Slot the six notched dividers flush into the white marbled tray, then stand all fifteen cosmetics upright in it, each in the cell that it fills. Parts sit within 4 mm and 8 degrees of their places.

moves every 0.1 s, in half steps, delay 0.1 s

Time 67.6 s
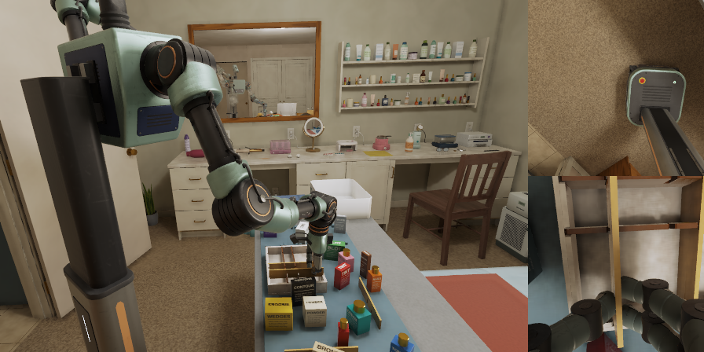C518 R539644442496599512496488599000t500494644i512508646m488508647e491562379 L400527558500600500578500438126t500575645i512426647m488426647e340430523

R500510498
R500512500
R500514500
R500514498
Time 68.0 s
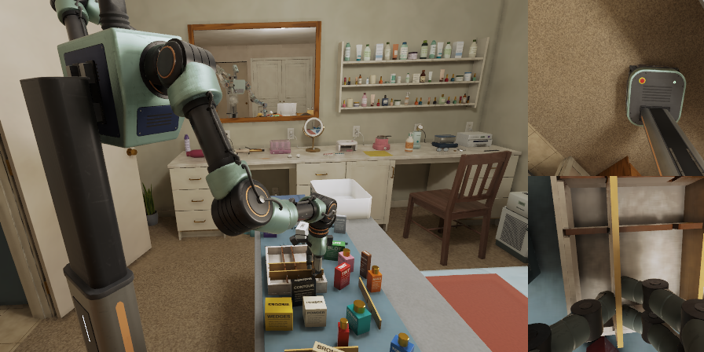C518 R539646442496599512496488599000t500494644i512508646m488508647e490563380 L400527558500600500578500438126t500575645i512426647m488426647e340430523

R500514498500500500500
R500512500
R500514500
R500514498500500502500
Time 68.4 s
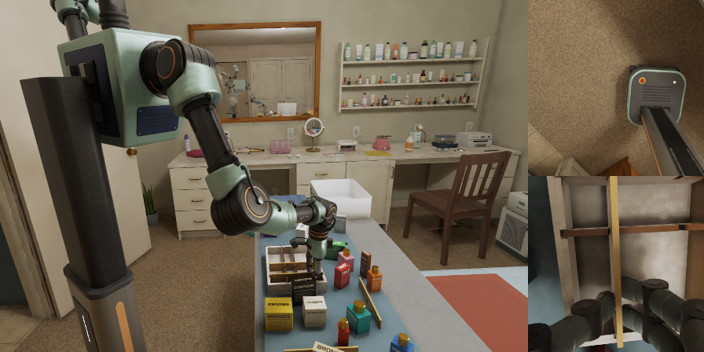C518 R539648442496599512496488599000t500494644i512508646m488508647e490564381 L400527558500600500578500438126t500575645i512426647m488426647e340430523

R500512498
R500508498500500502500
R500506498
hold
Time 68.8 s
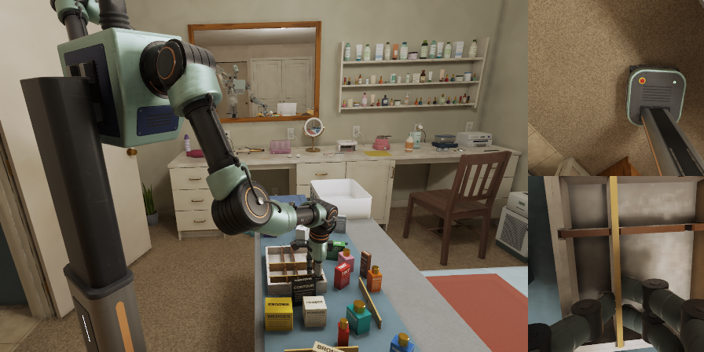C518 R539650442494599511496488599000t500494644i512508646m488508647e490565383 L400527558500600500578500438126t500575645i512426647m488426647e340430523

hold
Rt500527482i500478488m500475486
R500504498t500513494i500490496m500488495
Rt500499500i500501500m500501500
Rt500498500i500501500m500502500
Rt500498500i500502500m500502500
R500500500t500501500i500499500m500499500
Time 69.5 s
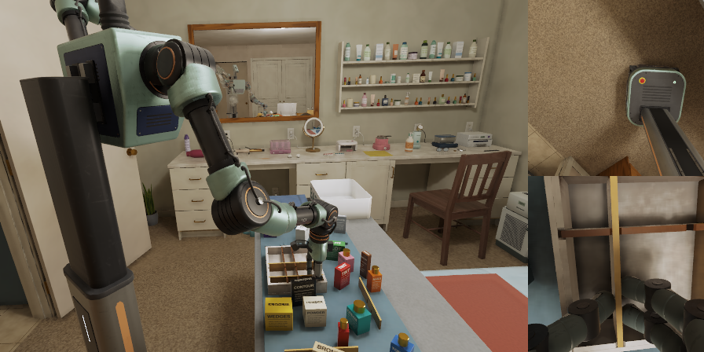C518 R539651442494599511496488599002t500491645i512510647m488510647e490565383 L400527558500600500578500438126t500575645i512426647m488426647e340430523

R498480500t500498500i500502500m500502500
R500460498t500492500i500506500m500506500
R507448495500490500500t500491500
R516448491498476500500t500494501i500504500
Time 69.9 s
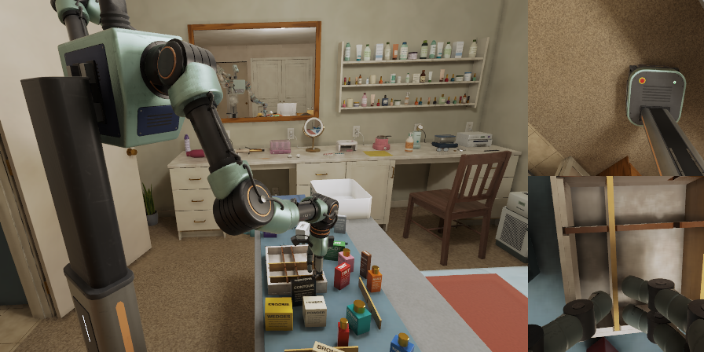C518 R540643442494599511493489599013t500485645i512515647m488514647e492562379 L400527558500600500578500438126t500575645i512426647m488426647e340430523

R534458484498458500500
R549472481496442497500
R558484477497432495500
R558496477497430495500
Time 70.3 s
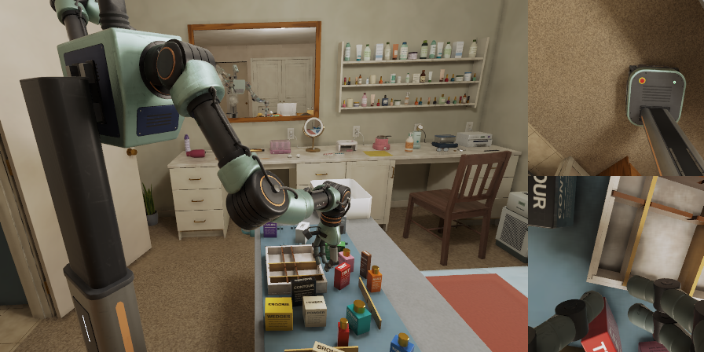C518 R550636438493600506455491589017t500482646i512516647m488516647e500558379 L400527558500600500578500438126t500575645i512426647m488426647e340430523

R558500475497428495500
R556500475497428493500
R556500475497426493500
R556502477499428494500
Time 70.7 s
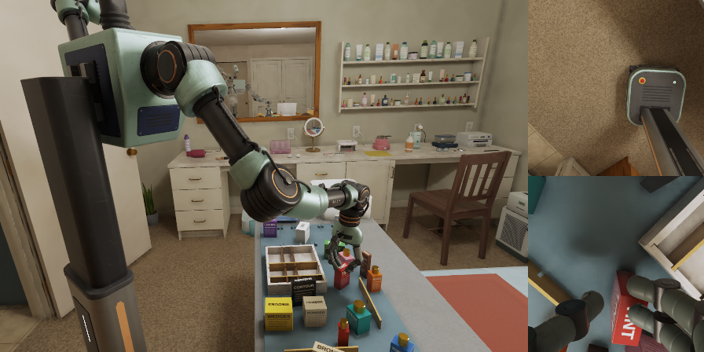C518 R561636433495600501419495559017t500482646i512516647m488516647e504557383 L400527558500600500578500438126t500575645i512426647m488426647e340430523

R556506477501430494500
R553512478501434494500
R542520482501446494500
R527528487501464496500
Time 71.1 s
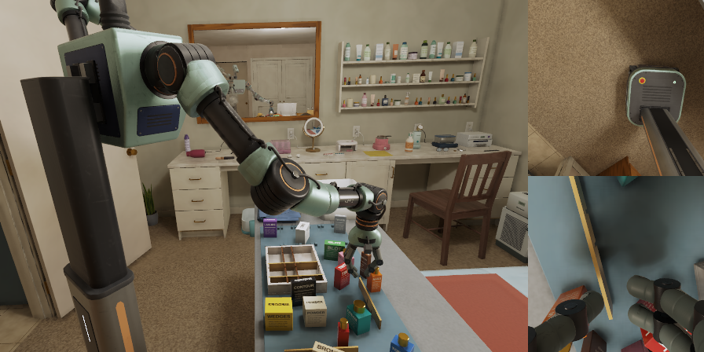C518 R573638428498600500401498514017t500482646i512516647m488516647e509555388 L400527558500600500578500438126t500575645i512426647m488426647e340430523

R512538492501480496500
R502542498
R498530500
hold
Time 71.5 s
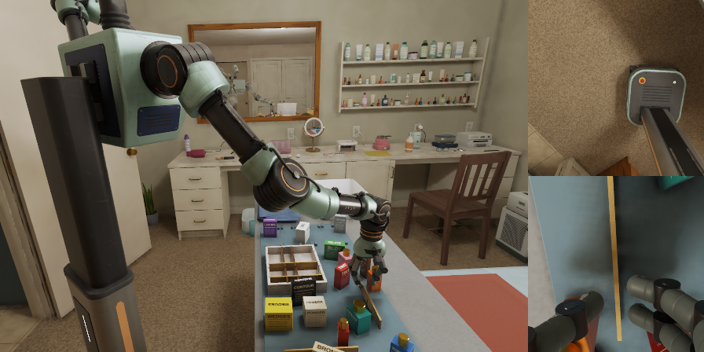C518 R576645427500600500400500501017t500482646i512516647m488516647e510556393 L400527558500600500578500438126t500575645i512426647m488426647e340430523

R498502500500500500500
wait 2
R498512500
R498526500t500505500i500495500m500494500
R498532500t500506500i500494500
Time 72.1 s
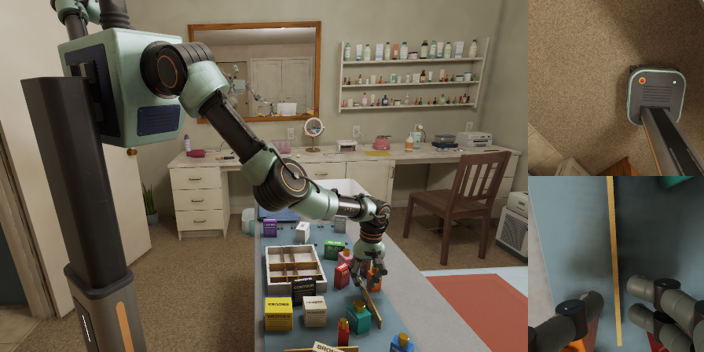C518 R576647427500600500400500501017t500482646i512516647m488516647e510557395 L400527558500600500578500438126t500575645i512426647m488426647e340430523

R498530500t500506500m500493500
R498520500t500506499i500494499m500493499
Rt500506499i500494499m500493499
Rt500503500i500495500m500498500
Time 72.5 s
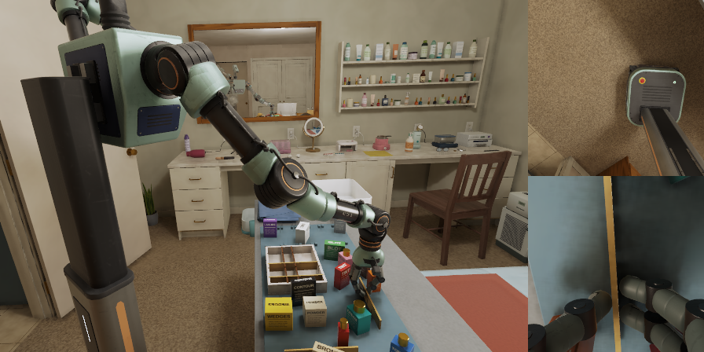C518 R575653427499600500400499501003t500489646i512510647m488509647e511558400 L400527558500600500578500438126t500575645i512426647m488426647e340430523

R498500498t500506497i500496498m500495497
Rt500519490i500487494m500485493
Rt500529481i500478488m500476487
Rt500531479i500476486m500474485
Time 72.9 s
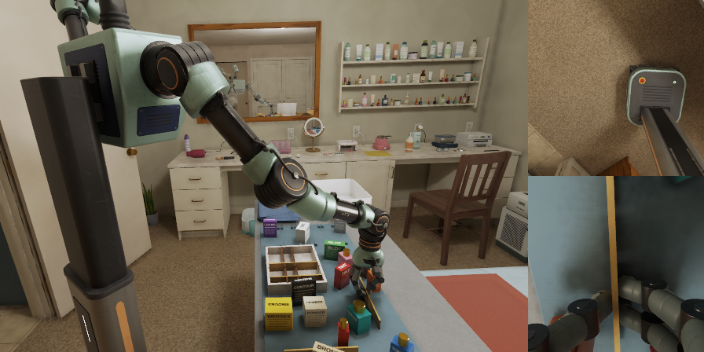C518 R575653427500600500400500501000t500492645i512508646m488507647e511558400 L400527558500600500578500438126t500575645i512426647m488426647e340430523

R500498500i500475485
R500480500i500475486m500474485
R498458498
R496436499
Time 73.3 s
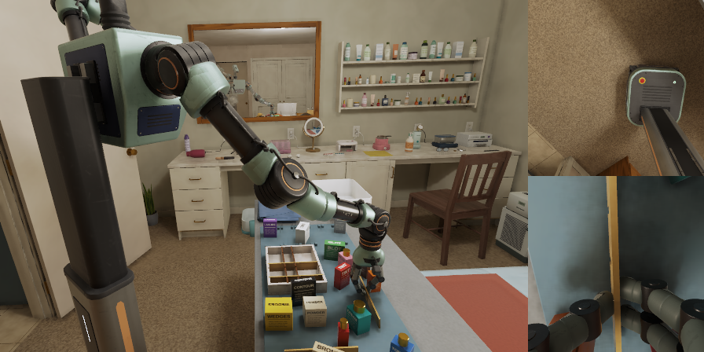C518 R576651427500600500400500501000t500493644i512507646m488507646e510558398 L400527558500600500578500438126t500575645i512426647m488426647e340430523

R493424505500504500500
R486426518500514500500
R476438530502526500500
R466456544502536502500
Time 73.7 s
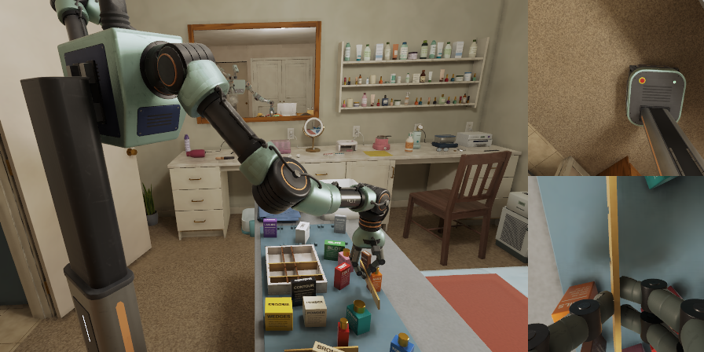C518 R574636429500600500400500506000t500493644i512507646m488507646e510555388 L400527558500600500578500438126t500575645i512426647m488426647e340430523

R458470555502544502500
R453484560504550503500
R451496559504552503500
R449500561504554501500
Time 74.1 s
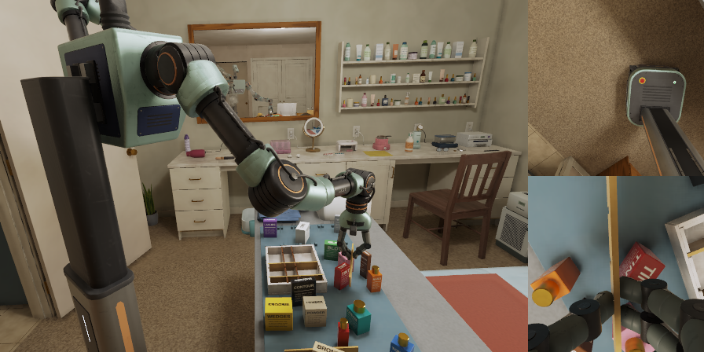C518 R566628440499600502407499536000t500493644i512507646m488507646e508556387 L400527558500600500578500438126t500575645i512426647m488426647e340430523

R449502559504554501500
R446502556504554501500
R446502554502554500500
R446506554502554500500
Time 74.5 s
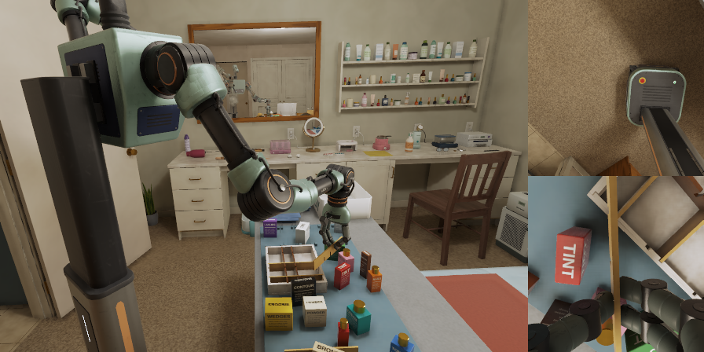C518 R555628453500600505428497570000t500493644i512507646m488507646e501563393 L400527558500600500578500438126t500575645i512426647m488426647e340430523

R444510556504554499500
R442514553504554499500
R442518551502552498500
R443524550502550498500
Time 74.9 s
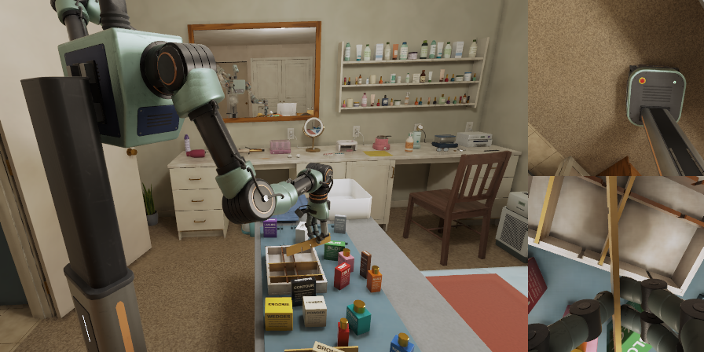C518 R544630466503600506461495592000t500493644i512507646m488507646e491569401 L400527558500600500578500438126t500575645i512426647m488426647e340430523

R448530544502546498500
R461536531502534500500
R476534518502520500500
R489522506
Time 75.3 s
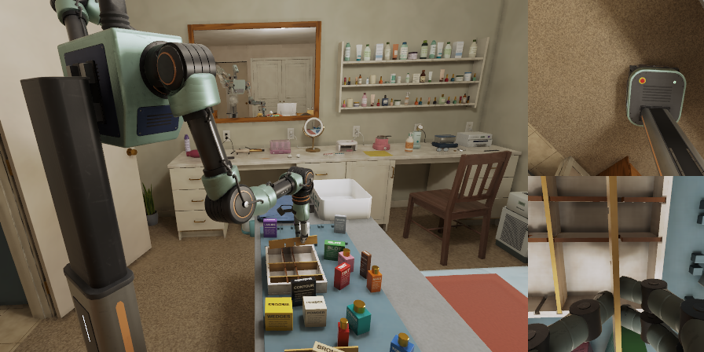C518 R533636475505600506493494600000t500493644i512507646m488507646e480573410 L400527558500600500578500438126t500575645i512426647m488426647e340430523

hold
hold
R500502498
hold
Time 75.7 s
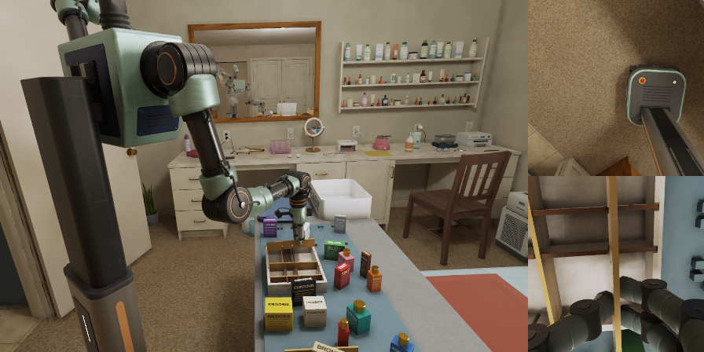C518 R532639476506600507496494600000t500493644i512507646m488507646e478574411 L400527558500600500578500438126t500575645i512426647m488426647e340430523

R500506498502498498500
R501510496504498499500
R501512494506498501500
R501512496504498501500
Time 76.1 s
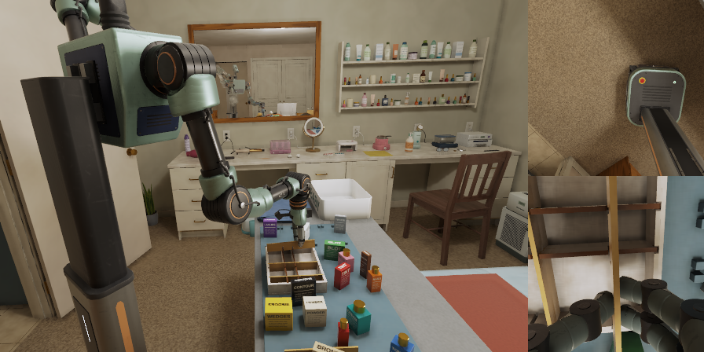C518 R532640476506599509495492600000t500493644i512507646m488507646e478574410 L400527558500600500578500438126t500575645i512426647m488426647e340430523

R500514498
R498514498
R498510500
R496508499
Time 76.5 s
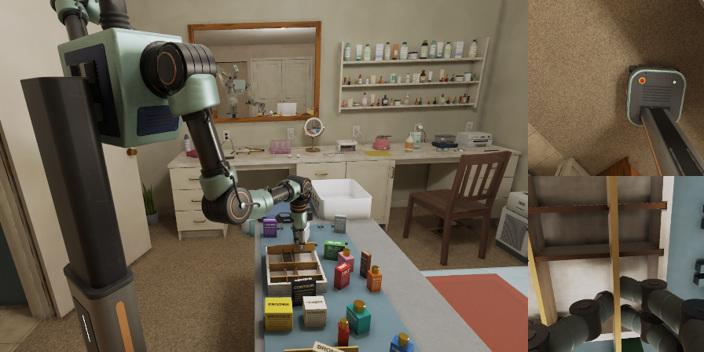C518 R532643476506599510495491599000t500493644i512507646m488507646e478573410 L400527558500600500578500438126t500575645i512426647m488426647e340430523

R496508497500500502500t500529481i500475485
R500510498499500506500
R502510498500500508500
R505506497
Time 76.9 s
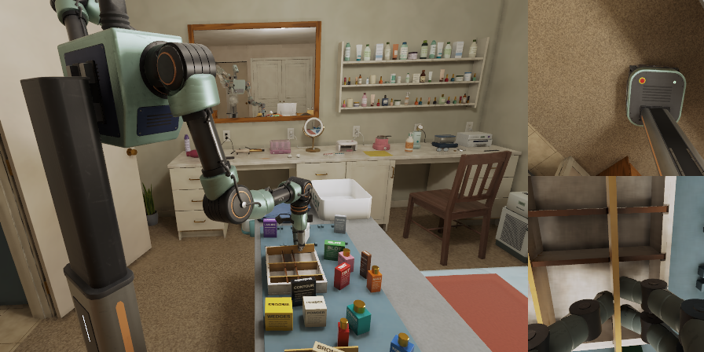C518 R532644476503600509495491599000t500493644i512507646m488507646e479573411 L400527558500600500578500438126t500575645i512426647m488426647e340430523

R504504499
R502504498
R500506498
R500510498
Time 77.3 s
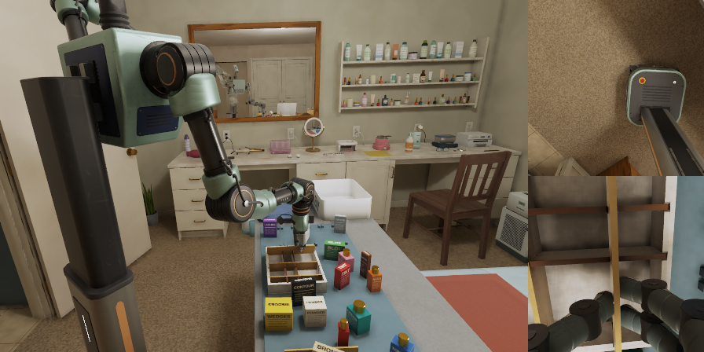C518 R532645476501600510495490599000t500493644i512507646m488507646e480573411 L399527558500600500578500438126t500575645i512426647m488426647e340430523

R500514498
R500514498
R500514498
R500512498
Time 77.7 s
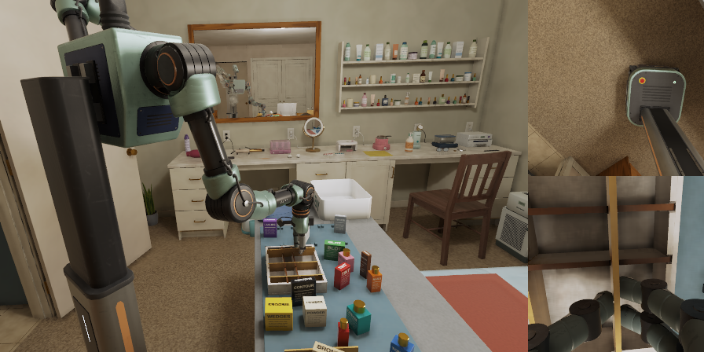C518 R532647476502600510495490599000t500493644i512507646m488507646e480573412 L400527558500600500578500438126t500575645i512426647m488426647e340430523

R500512498500500502500
R500514498
R500514498
R500510498
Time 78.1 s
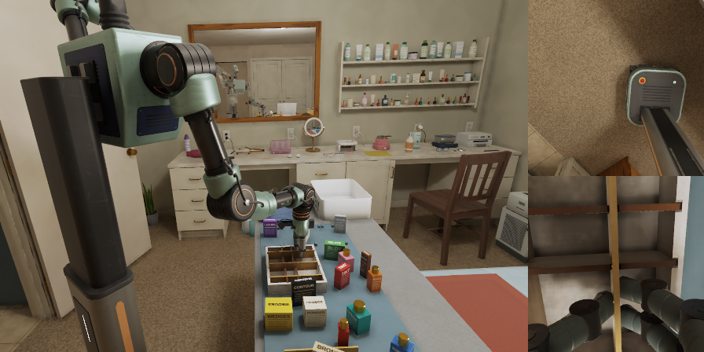C518 R532650476501600509495491599000t500493644i512507646m488507646e481573413 L400527558500600500578500438126t500575645i512426647m488426647e340430523

R500508498500500502500
hold
hold
hold
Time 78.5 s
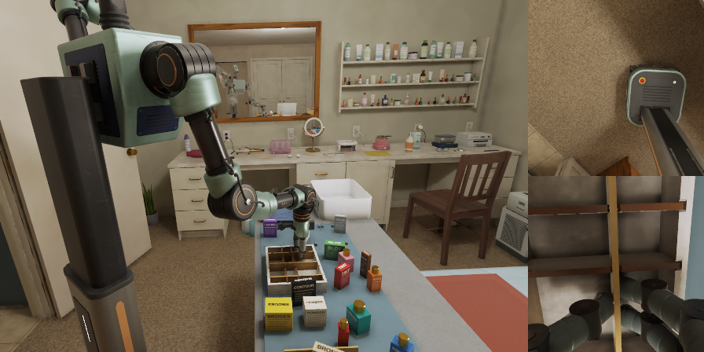C518 R533651476500600509495491599000t500492645i512508646m488507647e481573413 L400527558500600500578500438126t500575645i512426647m488426647e340430523

R500502498t500516492i500486493m500486493
Rt500501500i500499500m500499500
R500504498t500499500i500501500m500501500
Rt500498500i500502500m500502500
Rt500499499
R500500498
R498480498
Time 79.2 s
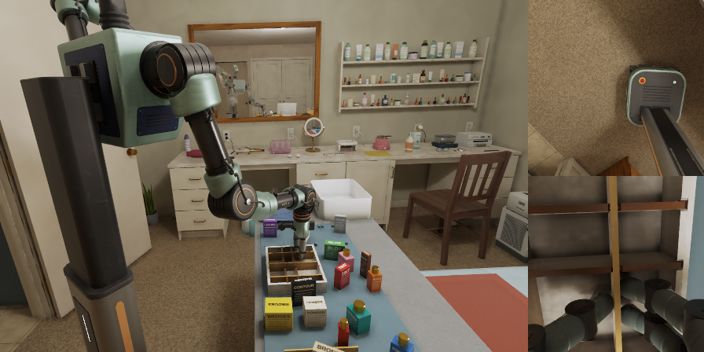C518 R533651476500600509495491599003t500490645i512510646m488509647e481573413 L400527558500600500578500438126t500575645i512426647m488426647e340430523

R499462496t500496500i500503500m500504500
R502456488500498500500t500494501i500505500m500506500
R507460475500494500500i500505500
R519466447500490500500
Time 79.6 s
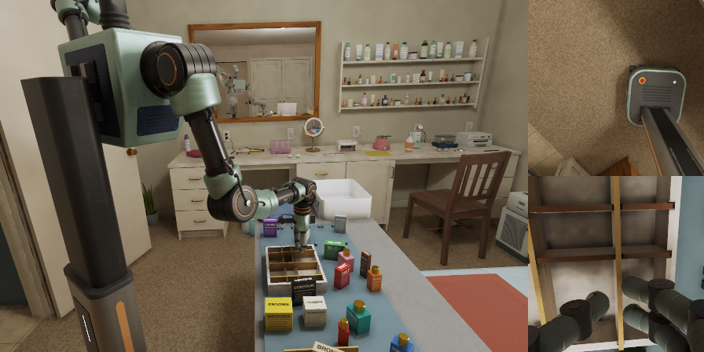C518 R533643475500600509494491599011t500485645i512513646m488513647e481573411 L400527558500600500578500438126t500575645i512426647m488426647e340430523

R531474421498486500500m500502500
R538480406496482499500t500499500i500501500
R539484398496480501500
R537488399496480501500
